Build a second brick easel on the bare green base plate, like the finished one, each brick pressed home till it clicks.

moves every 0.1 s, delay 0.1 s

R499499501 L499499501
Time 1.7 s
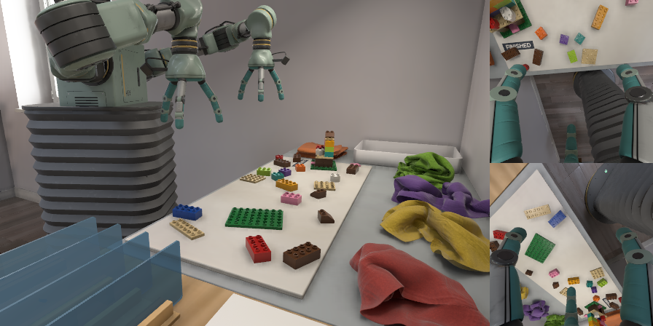C514 R468520445500600500505500600142t500418647i571541647m429541647e435480387 L516509525500600500495500400142t500582647i571459647m429459647e482454587

B501500495
B505501483
B511502466
B516502451
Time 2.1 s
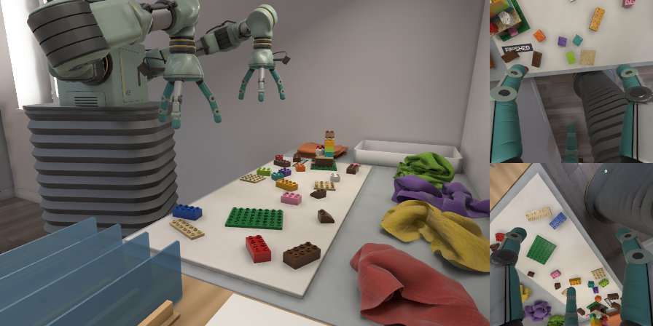C514 R466519442500600500510500600142t500418647i571541647m429541647e431480385 L517509519500600500490500400142t500582647i571459647m429459647e487454582

B520502439
B522502431
B522503428
B521503431
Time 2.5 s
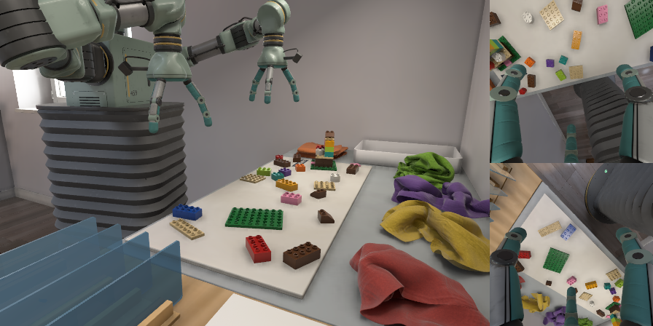C514 R459520428500600500528500596142t500418647i571541647m429541647e413480378 L524509493500600500472500404142t500582647i571459647m429459647e506454562

B519502438
B516502449
R499498502 B512501463
B506501480
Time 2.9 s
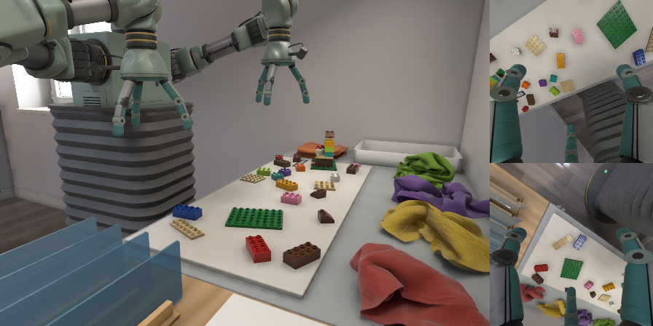C514 R450520418500600500543500590142t500418647i571541647m429541647e397480376 L525509473500600500457500410142t500582647i571459647m429459647e518454543

B503501489
B504503484
B509506467
B514508450
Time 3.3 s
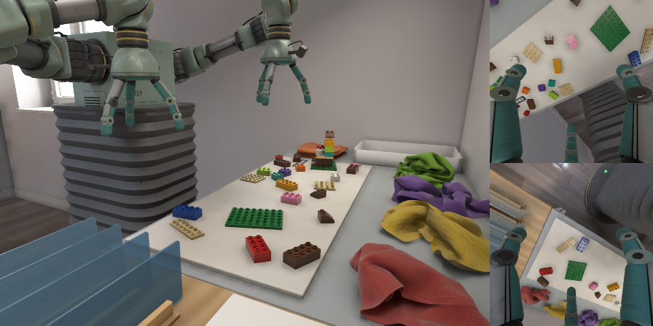C514 R446519416500600500548500588142t500418647i571541647m429541647e392480377 L524508467500600500452500412142t500582647i571459647m429459647e521454537

B518510438
B520511432
B520511430
B519511433
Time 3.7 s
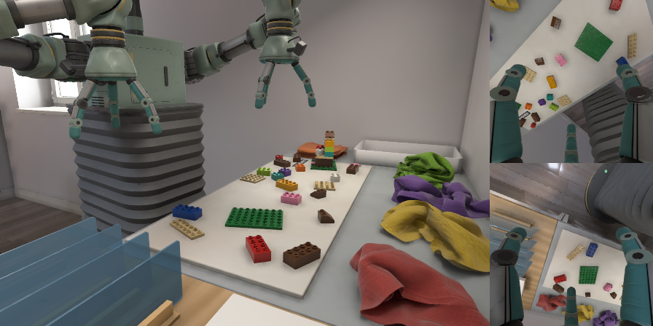C514 R436520409500600500563500577142t500418647i571541647m429541647e374480381 L522509444500600501436500423142t500582647i571459647m429459647e531454514

B517510440
B513508452
B509505468
B504502485
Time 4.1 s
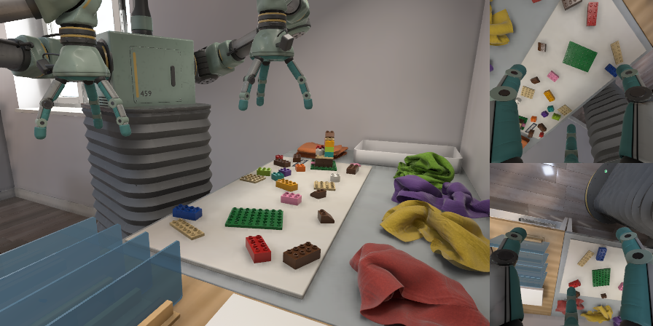C514 R426520406500600500574500567142t500418647i571541647m429541647e361480387 L516509428500600500426500433142t500582647i571459647m429459647e536454496

hold
hold
hold
hold
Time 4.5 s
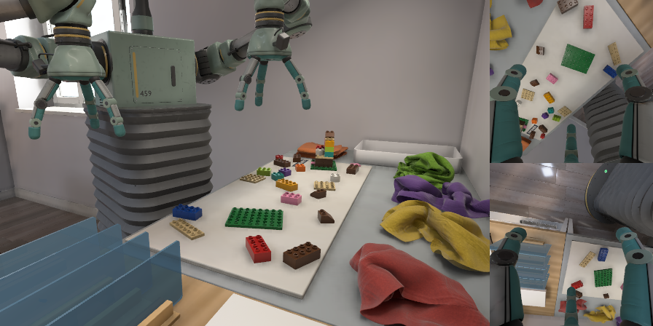C514 R425519406500600500574500567142t500418647i571541647m429541647e360480387 L515509428500600500426500433142t500582647i571459647m429459647e536454495

hold
hold
hold
hold
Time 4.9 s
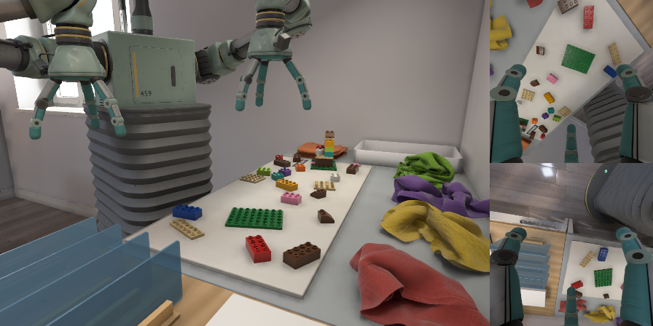C514 R425520405500600500574500567142t500418647i571541647m429541647e360480387 L515509427500600500426500433142t500582647i571459647m429459647e536454495

hold
hold
hold
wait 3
L500499502
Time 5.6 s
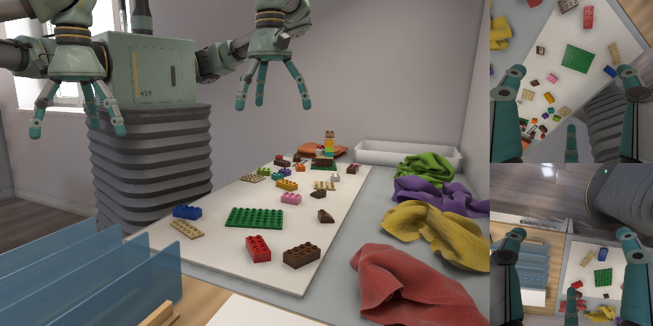C514 R425520406500600500574500567142t500418647i571541647m429541647e360480387 L515509427500600500426500433142t500582647i571459647m429459647e536454495

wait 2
Rt500503500i497498500m503498500 L503500506500499500500t500497500i497502500m503502500
Rt500512500i490494500m510494500 L508501512500498500500t500488500i490506500m510506500
Ri490494500m510494500 L516503523500496500500t500488500i490506500m510506500
Rt500510499i491495499m509495499 L524505533500494500500t500490500i490505500m510505500
Rt500507499i491495499m509495499 L532508544500492500500t500493500i490505500m509505500
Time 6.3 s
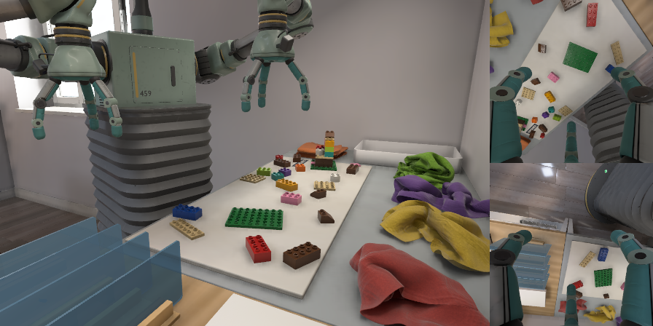C514 R425520405500600500574500567127t500428647i562536647m438536647e360480387 L518510431500600500427500432128t500572647i562464647m438464647e538454498

Rt500506500i490495500m510495500 L538511552500491500500t500495500i490506500m510506500
Rt500505500i489494500m511494500 L542513556500490500500t500495500i491506500m509506500
Rt500506500i489494500m511494500 L543514557500489500500t500494500i491506500m510506500
Rt500507500i490494500m510494500 L542514557500489500500t500493500i490506500m510506500
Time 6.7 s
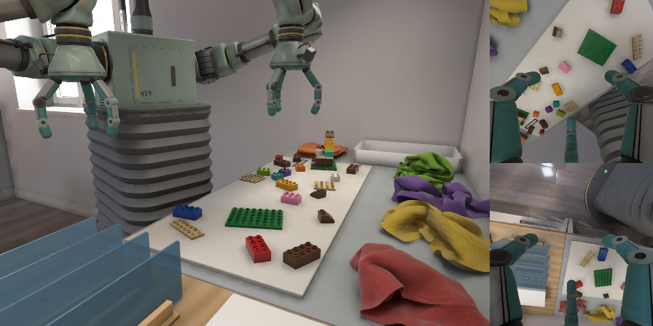C514 R425520406500600500574500567102t500437646i549529647m451529647e360480387 L533514450500600500436500423104t500563647i550471647m450471647e551458521

Rt500508500i490494500m510494500 L542514557500489500500t500492500i490506500m510505500
Rt500509500i490494500m510494500 L542513558500490500500t500492499i490506496m510506496
Rt500509500i490494500m510494500 L543513557500490500500t500491500i490506492m510506492
Rt500509500i490494500m510494500 L542513557501490500500t500491500i489506488m510506489
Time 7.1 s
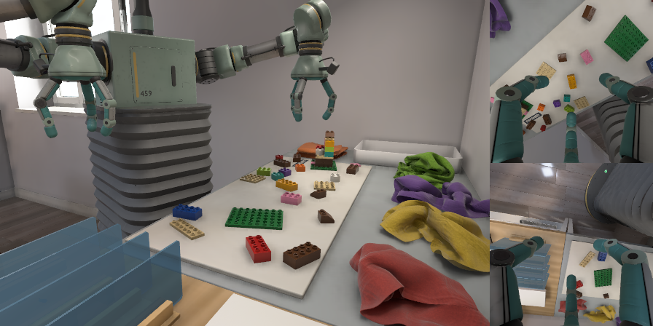C514 R425520406500600500574500567077t500447646i537522647m463522647e360480387 L548520471500600499447500415078t500554647i538479645m462478645e556463544

Rt500512500i491495500m509495500 L542513557501489500500t500490498i491505489m509505489
Rt500512500i496497500m504497500 L542513557501489500500t500488492i496502494m504502494
Rt500512500i497498500m503498500 L542513557500489500500t500488489i498501497m503501497
Rt500502500i496497499m504497499 L542513557500490499500t500489490m500500499
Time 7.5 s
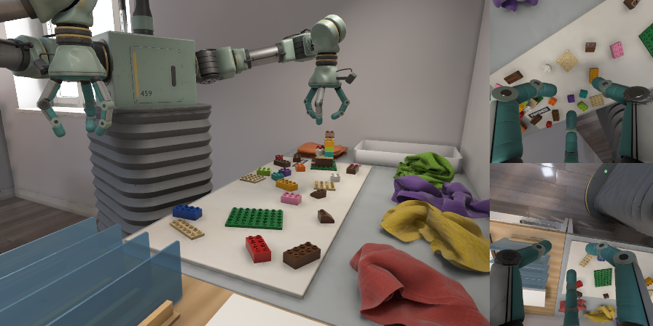C514 R425519406500600500574500567054t500461647i529516647m471516647e360480387 L564525491499600500459500409053t500540642i528484633m472484634e556468564

Rt500510497i483491494m517491494 L542512557500490499500t500490498i492504496m508505496
Rt500502500i499500500m501500500 L542512557500489499500t500503503i499500500m501501499
Rt500510498i492495497m508495497 L542513556500489500500t500501499
Rt500500502i508505503m492505503 L542513556501489500500t500498496i499501500m501500500
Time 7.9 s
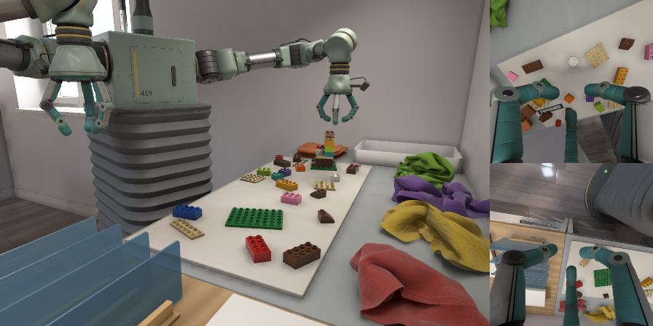C514 R425519406500600500574500567037t500468645i520512645m480512645e360480387 L579530512500600499472499404043t500533638i524486632m476486631e552473579

L542513556501490500500t500491495i491505496m509505496
L541513556501490499500t500499498i502499501m498499501
Rt500499500 L541514556500490499500t500502499
L538519553500490499500
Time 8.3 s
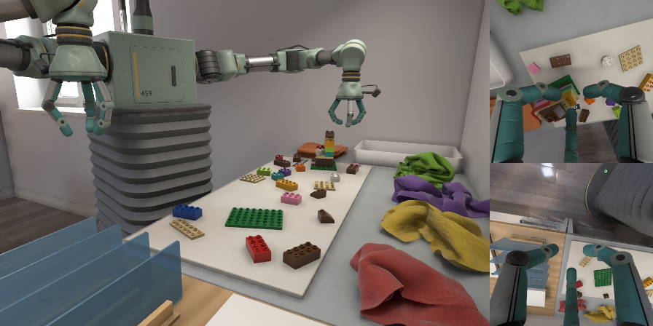C514 R425519406500600500574500567046t500469647i526516647m474516647e360480387 L595535532500600500484500401037t500529633i522487631m478487631e549477587

Ri501500500m499500500 L535526549500491499500
L529537540500492499500i501500500
L524545532501494499500
L515549521501496499500
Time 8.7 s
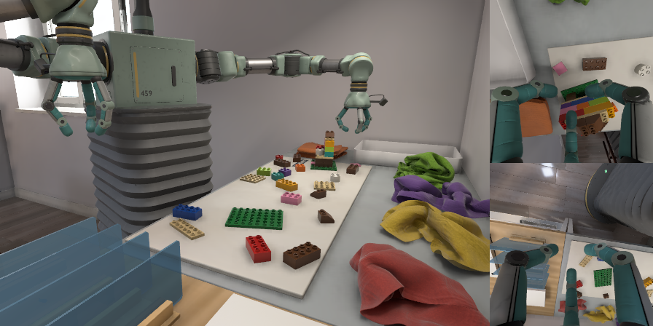C514 R425519406500600500574500567047t500469647i527516647m473516647e360480387 L608547549500600499496499400046t500531633i527485633m473485633e549481587

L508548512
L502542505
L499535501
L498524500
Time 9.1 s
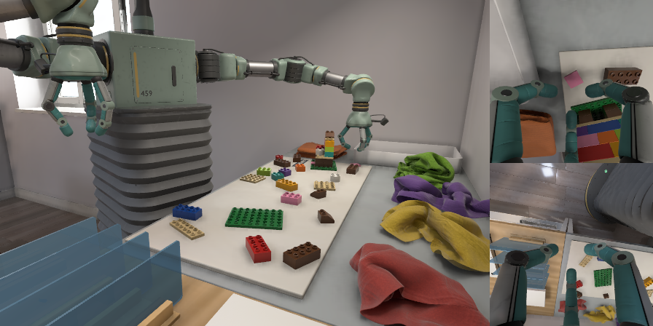C514 R425519406500600500574500567047t500469646i527516647m473516647e360480387 L611564553500600501498501400046t500531633i527485633m473485633e551486584

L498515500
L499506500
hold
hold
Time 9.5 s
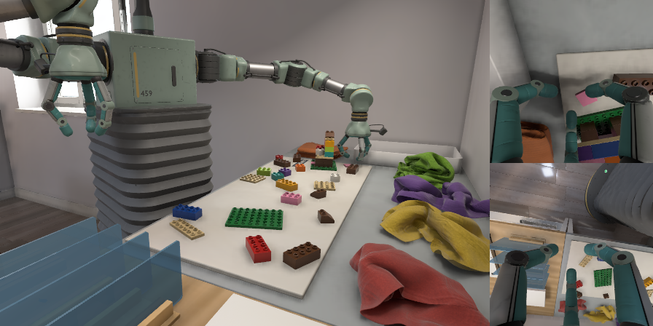C514 R425519406500600500574500567047t500469646i527516647m473516647e360480387 L611570553500600500498500400046t500531633i527485633m473485633e551488583

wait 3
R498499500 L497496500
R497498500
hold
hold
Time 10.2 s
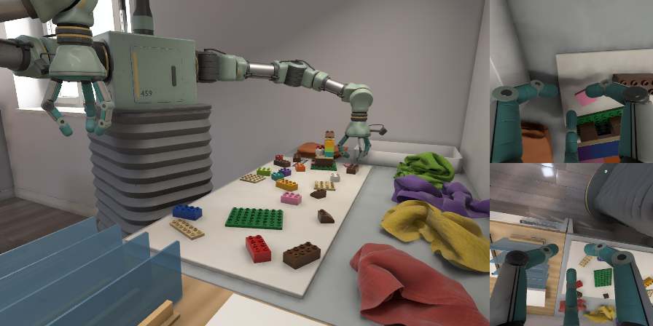C514 R425519406500600500574500567047t500469646i527516647m473516647e360480387 L611570553500600500498500400046t500531633i527485633m473485633e551488584

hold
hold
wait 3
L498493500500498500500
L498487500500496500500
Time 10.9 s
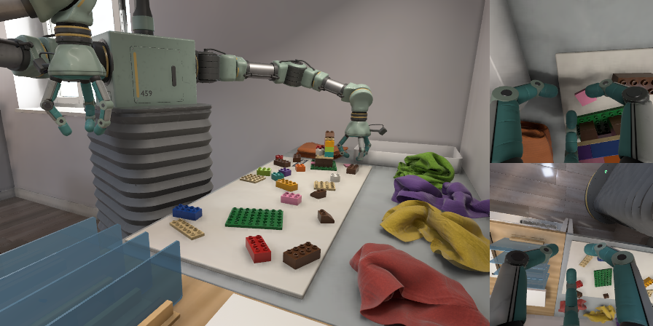C514 R425519406500600500574500567047t500469646i527516647m473516647e360480387 L611569553500600500499500400046t500531633i527485633m473485633e551488584

L498477500499492500500
L497468500499489500500
L496461499500486500500
L496459499500483500500
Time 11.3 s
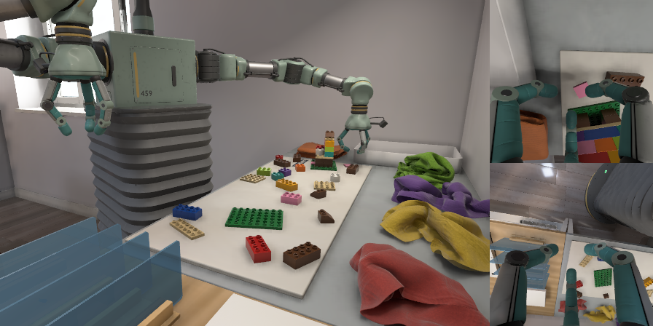C514 R425519406500600500574500567047t500469646i527516647m473516647e360480387 L610559553500600500511500401046t500531633i527485633m473485633e549485587

L495467498500478500500
L494477499500472500500e498492502
L493488498500463500500
L492495498500456500500
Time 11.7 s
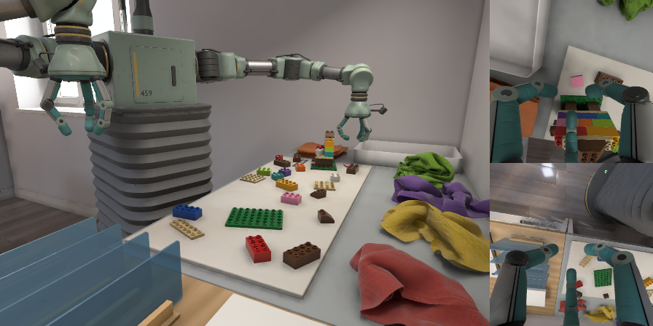C514 R425519406500600500574500567047t500469646i527516647m473516647e360480387 L609550552501600500543499410046t500531633i527485633m473485633e548482589

R499500501 L491504498500451501500
L491509498500450501500
L492512497500451500500
L492513497500454500500
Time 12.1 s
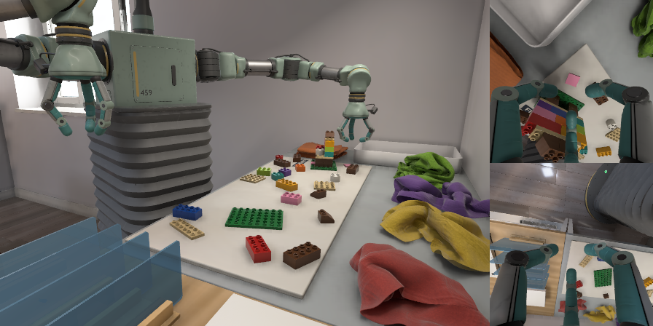C514 R425519406500600500574500567047t500469646i527516647m473516647e360480387 L606553552500600500587500451046t500531633i527485633m473485633e548483590

L492512497500460500500
L493512498500466500500
L495516499500475500500
L496521499500484500500
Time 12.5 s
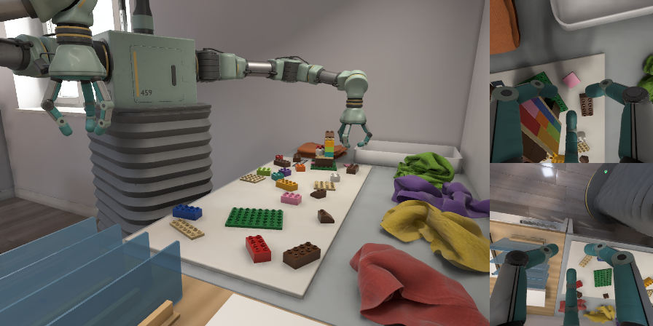C514 R425519406500600500574500567047t500469646i527516647m473516647e360480387 L604558551500600500600500490046t500531633i527485633m473485633e547484591

L498524500500492500500
L498524500
L499519500
L499513500
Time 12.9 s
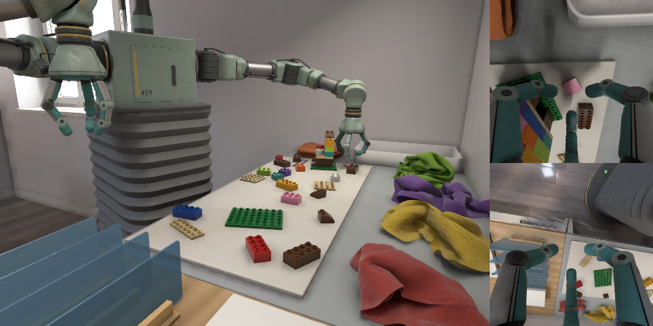C514 R425519406500600500574500567047t500469646i527516647m473516647e360480387 L604568551500600500600500501046t500531633i527485633m473485633e548487589

hold
R498499500
L498498500
hold
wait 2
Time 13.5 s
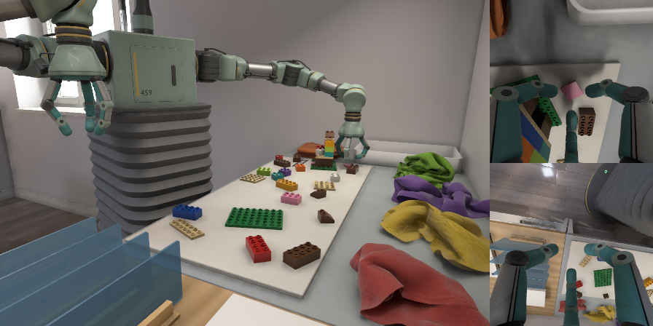C514 R425519406500600500574500567047t500469646i527516647m473516647e360480387 L604570551500600500600500501046t500531633i527485633m473485633e548488589

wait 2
L499500500
L499502499500500499500
L499504498
L499504498
L498505498
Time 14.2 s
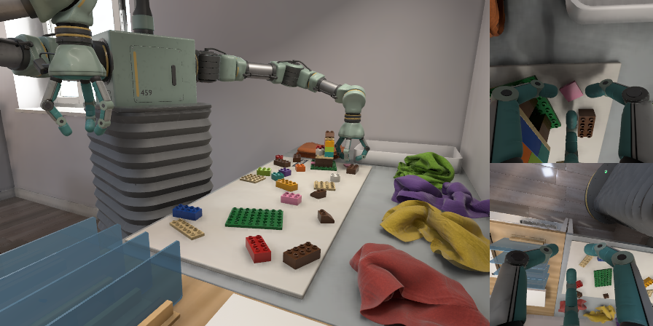C514 R425519406500600500574500567047t500469646i527516647m473516647e360480387 L604571550500600500600500501046t500531633i527485633m473485633e549488588

L498505498
L499505499
L499504500
L499505500e502498495
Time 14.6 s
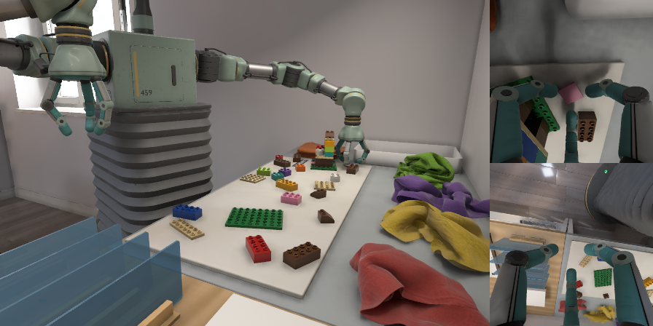C514 R425519406500600500574500567047t500469646i527516647m473516647e360480387 L604574550500600500600500501046t500531633i527485633m473485633e549489587

L498505500
L499504500
L499504500
L499503500
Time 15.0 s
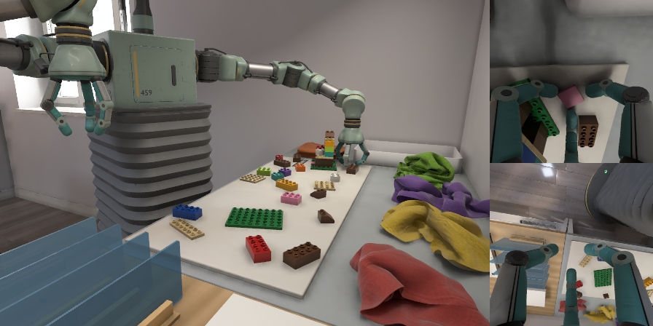C514 R425519406500600500574500567047t500469646i527516647m473516647e360480387 L604576550500600500600500501046t500531633i527485633m473485633e550489586

L499503500
L499503501
L499498500
hold
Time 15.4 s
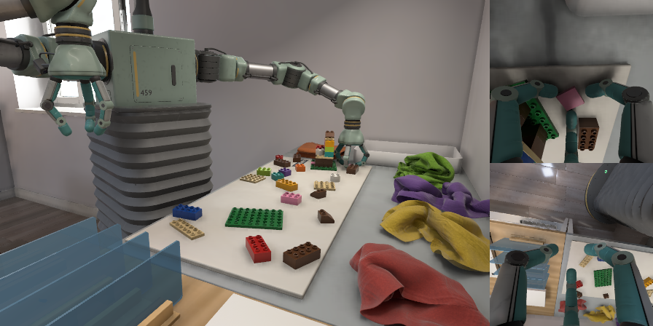C514 R425519406500600500574500567047t500469646i527516647m473516647e360480387 L604577550500600500600500501046t500531633i527485632m473485632e550489586

L499498500i500499500
hold
hold
hold
Lt500499500i498502500m502501500
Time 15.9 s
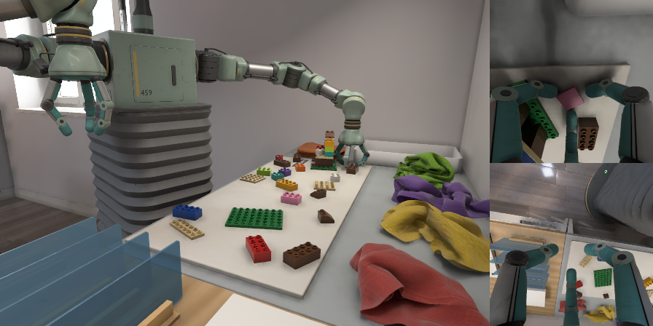C514 R425519406500600500574500567047t500469646i527516647m473516647e360480387 L604577549500600500600500501046t500531633i527484632m473485633e550489586

Lt500496500i496503500m505502500
hold
Lt500496500i496502500m504502500
Lt500494500i496502500m504503500
Li496502500m504503500
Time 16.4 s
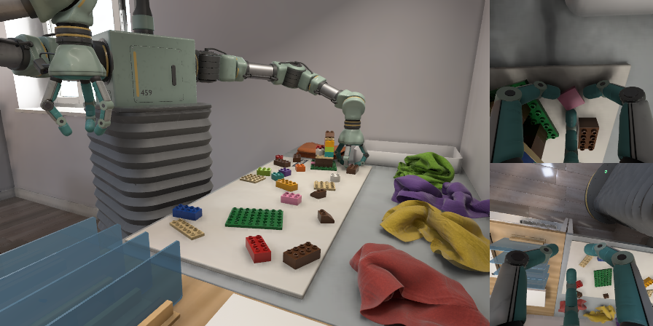C514 R425519406500600500574500567047t500469646i527516647m473516647e360480387 L604577549500600500600500501037t500527633i523487633m477487633e550489586

Li501500500m500500499
Lt500497500i501499500m500499500
hold
Lt500499500
L498499501t500500499i495503498m504503498
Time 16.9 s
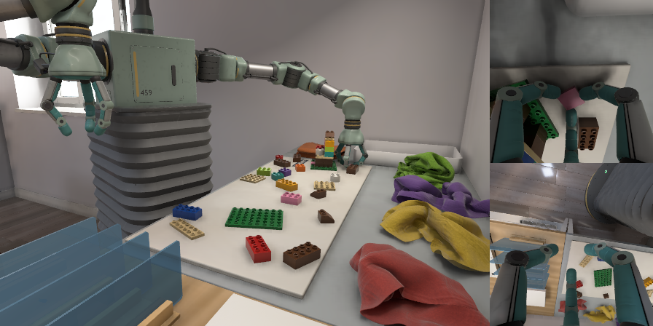C514 R425519406500600500574500567047t500469646i527516647m473516647e360480387 L604576549500600500600500501034t500521633i523487633m477487633e550489586

L498500501t500497497i492505496m508505496
Lt500495496i489506494m510506494
L499500500i490504495
hold
hold
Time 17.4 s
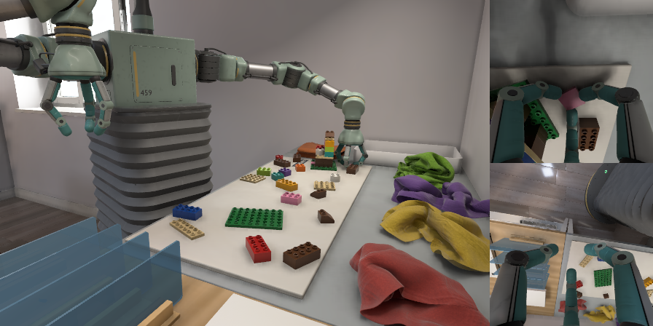C514 R425519406500600500574500567047t500469646i527516647m473516647e360480387 L604577550500600500600500501031t500521632i522488632m478489632e550489586

hold
Lt500496498
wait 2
L499498500
L499497500
L499493500
L499487500t500498499i493502496m508502496
L498478499
L498472496
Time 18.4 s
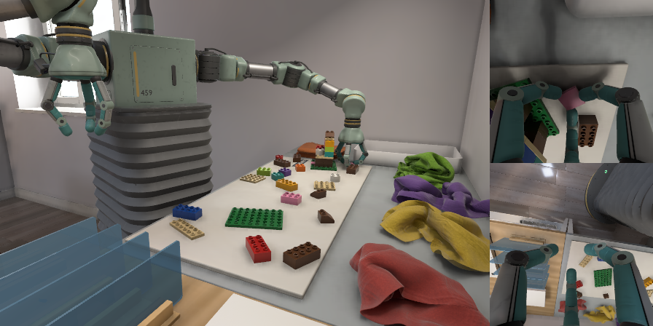C514 R425519406500600500574500567047t500469646i527516647m473516647e360480387 L604573549500600500600500501031t500521632i522488632m478488632e549488587

L497474486
L496481475500501500500i493502497
L494489459
L491493448500502500500
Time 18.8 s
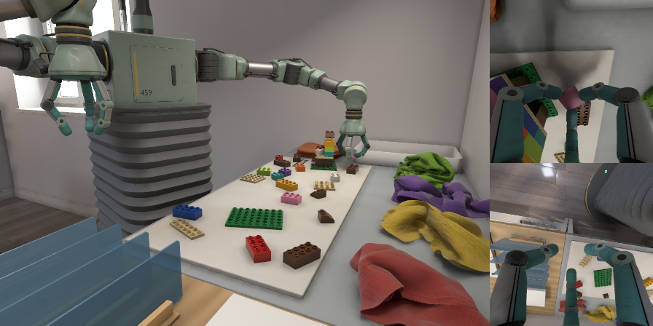C514 R425519406500600500574500567047t500469646i527516647m473516647e360480387 L603566544501600500600499500031t500521632i522488632m478488632e550486587

L488494441i492503496
L485494439500502500500m509502495
L483494439
L481495440500502500500i491503496
